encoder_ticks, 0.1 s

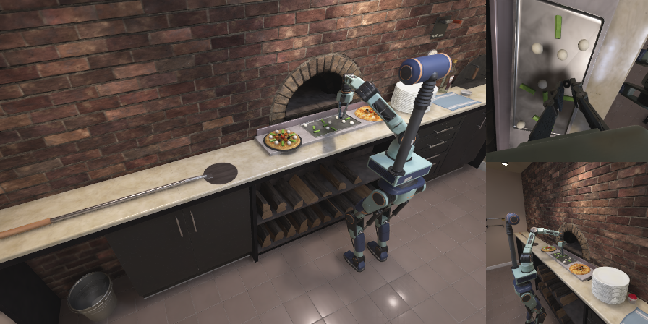R joints -56 46 -79 95 46 78 30, 519 51 90, 0 0 -100, -86 -51 0, 18. Torso joints 406. Base. Camera -863 1353 1030, 75 -28 -60, -38 -92 -5
1406,2573,1151,3130,2572,2939,2388,18,406,0,0,2048

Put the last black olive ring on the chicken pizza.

1480,2569,1163,3128,2561,2932,2326,16,407,0,0,2048
